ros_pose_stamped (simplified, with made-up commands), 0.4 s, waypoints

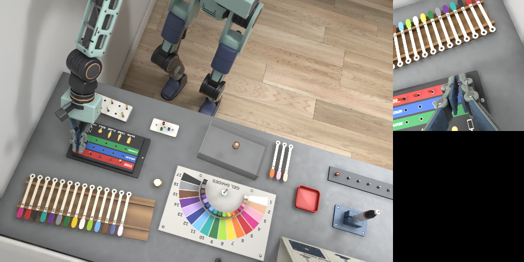R 748 -34 71, 48 13 -87, 29 -96 1, 5. Base. Camera 942 356 1161, -37 -10 -92, -53 84 11
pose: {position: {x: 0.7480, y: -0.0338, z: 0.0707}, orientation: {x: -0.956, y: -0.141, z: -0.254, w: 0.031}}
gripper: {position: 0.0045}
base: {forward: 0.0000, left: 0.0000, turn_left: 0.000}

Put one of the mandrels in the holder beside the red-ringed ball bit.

pose: {position: {x: 0.7479, y: -0.0339, z: 0.0615}, orientation: {x: -0.956, y: -0.141, z: -0.254, w: 0.031}}
gripper: {position: 0.0199}
base: {forward: -0.0001, left: 0.0000, turn_left: 0.000}
